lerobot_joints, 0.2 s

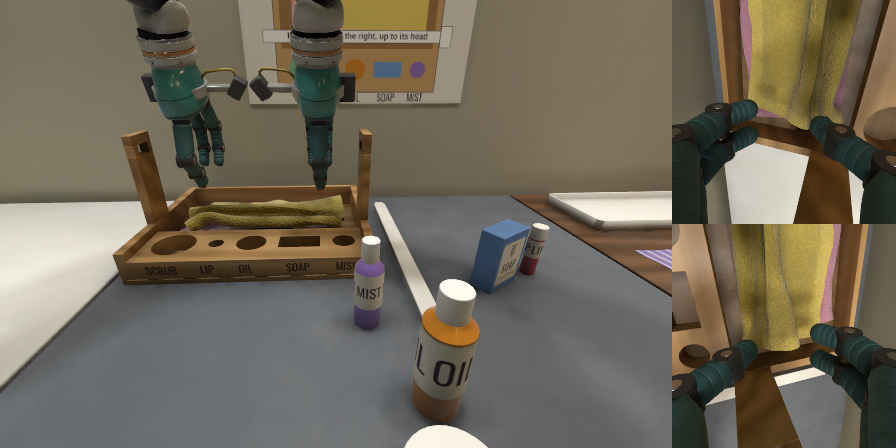R joints 104 36 -78 72 75 -77 66, 641 -58 874, 30 -3 -95, 95 -10 30, 41, tips 0 -29 146, 12 28 147, -12 28 147. L joints 98 40 -70 65 -106 75 -138, 677 116 873, 29 -2 -96, -95 9 -29, 40, tips 0 29 145, 12 -28 146, -12 -29 146. Torso joints 430. Base. Head -9 26. Camera 194 -14 997, 89 -14 -43, -15 -99 0
{"right_j1.pos": 103.9, "right_j2.pos": 36.1, "right_j3.pos": -78.5, "right_j4.pos": 72.0, "right_j5.pos": 74.5, "right_j6.pos": -76.7, "right_j7.pos": 66.5, "right_grip.pos": 32, "right_thumb_x.pos": 0.0, "right_thumb_y.pos": -29.5, "right_thumb_z.pos": 145.6, "right_index_x.pos": 11.5, "right_index_y.pos": 28.2, "right_index_z.pos": 146.6, "right_middle_x.pos": -11.5, "right_middle_y.pos": 28.2, "right_middle_z.pos": 146.5, "left_j1.pos": 98.4, "left_j2.pos": 40.0, "left_j3.pos": -70.2, "left_j4.pos": 65.2, "left_j5.pos": -105.7, "left_j6.pos": 75.5, "left_j7.pos": -137.6, "left_grip.pos": 32, "left_thumb_x.pos": 0.0, "left_thumb_y.pos": 29.1, "left_thumb_z.pos": 145.4, "left_index_x.pos": 11.5, "left_index_y.pos": -28.1, "left_index_z.pos": 146.4, "left_middle_x.pos": -11.5, "left_middle_y.pos": -28.5, "left_middle_z.pos": 146.1, "t1.pos": 430.3, "forward.pos": 0.0, "left.pos": 0.0, "turn_left.pos": 0.0, "pan.pos": -8.6, "tilt.pos": 25.8}

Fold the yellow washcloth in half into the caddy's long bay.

{"right_j1.pos": 103.5, "right_j2.pos": 35.5, "right_j3.pos": -78.1, "right_j4.pos": 70.4, "right_j5.pos": 75.7, "right_j6.pos": -77.1, "right_j7.pos": 65.1, "right_grip.pos": 24, "right_thumb_x.pos": 0.0, "right_thumb_y.pos": -24.5, "right_thumb_z.pos": 145.6, "right_index_x.pos": 11.5, "right_index_y.pos": 23.2, "right_index_z.pos": 146.6, "right_middle_x.pos": -11.5, "right_middle_y.pos": 23.2, "right_middle_z.pos": 146.5, "left_j1.pos": 98.3, "left_j2.pos": 39.4, "left_j3.pos": -70.0, "left_j4.pos": 64.0, "left_j5.pos": -104.6, "left_j6.pos": 76.2, "left_j7.pos": -138.5, "left_grip.pos": 26, "left_thumb_x.pos": 0.0, "left_thumb_y.pos": 27.1, "left_thumb_z.pos": 145.4, "left_index_x.pos": 11.5, "left_index_y.pos": -27.1, "left_index_z.pos": 146.4, "left_middle_x.pos": -11.5, "left_middle_y.pos": -27.5, "left_middle_z.pos": 146.1, "t1.pos": 430.3, "forward.pos": -0.1, "left.pos": 0.0, "turn_left.pos": 0.0, "pan.pos": -8.5, "tilt.pos": 25.8}
